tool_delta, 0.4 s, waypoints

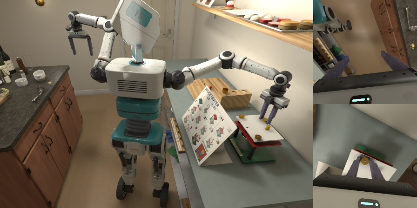R 612 651 795, 0 100 0, 38 0 -93, 37. L -561 452 1355, 0 100 0, -98 0 18, 128. Base. Camera 835, 0 56 83, 100 1 0

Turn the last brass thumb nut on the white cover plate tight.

R500500500500500404500 L500500500 B500500500
